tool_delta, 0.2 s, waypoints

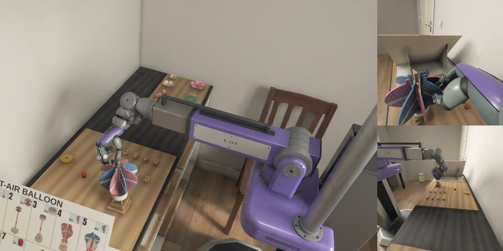R -172 818 755, 22 87 -45, -88 -2 -47, 14, tips 15 33 122, 24 62 123, 6 62 123, -9 31 78, -19 32 70. Base. Camera 1026, 8 63 78, 99 -13 0

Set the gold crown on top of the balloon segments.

R501493500500500500499t500501499i500500500m500500500r500500500l501500500
